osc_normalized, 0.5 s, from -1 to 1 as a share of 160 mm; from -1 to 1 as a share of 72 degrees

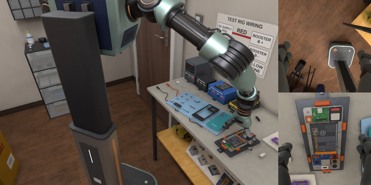R 192 -605 48, 0 0 -100, 63 78 0, 126, tips 0 -74 146, 12 73 147, -12 73 146. L 540 307 251, 0 0 -100, 0 -100 0, 126, tips 0 75 145, 12 -74 147, -12 -74 147. Base. Camera -626 -538 775, 74 41 -54, 45 -89 -6

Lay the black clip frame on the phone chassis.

[0.110, 0.108, 0.053, 0.001, 0.001, 0.018, -0.61, 0.000, 0.098, 0.004, 0.000, -0.106, 0.004, 0.000, -0.106, 0.007, 0.000, 0.000, 0.000, 0.000, 0.000, 0.000, -1.00, 0.000, 0.000, 0.000, 0.000, 0.000, 0.000, 0.000, 0.000, 0.000, 0.000, 0.000, 0.000]
